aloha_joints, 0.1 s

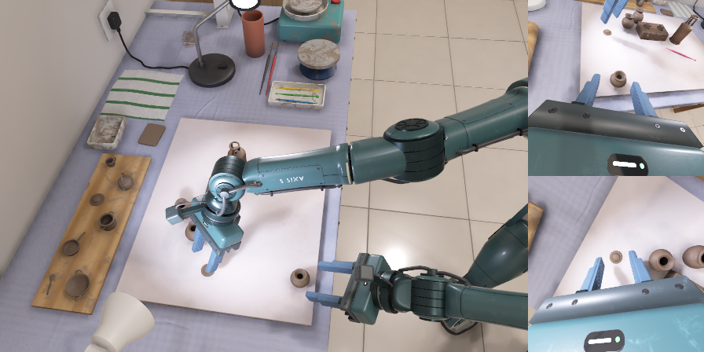R joints 95 8 120 35 78 60 136, 682 -456 66, 40 0 -92, 0 -100 1, 44. L joints 104 -23 -138 62 -12 -7 -32, 536 -280 70, 43 -75 -51, -87 -50 -1, 55. Torso joints 266. Camera 777 -41 854, -31 -51 -80, -82 58 -6
[1.809, -0.405, -2.411, 1.085, -0.208, -0.125, -0.559, 0.50, 1.666, 0.132, 2.088, 0.608, 1.359, 1.040, 2.369, 0.40, 0.266]

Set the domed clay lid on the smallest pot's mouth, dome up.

[1.806, -0.409, -2.412, 1.077, -0.208, -0.123, -0.558, 0.50, 1.638, 0.154, 2.087, 0.558, 1.362, 1.029, 2.391, 0.40, 0.266]
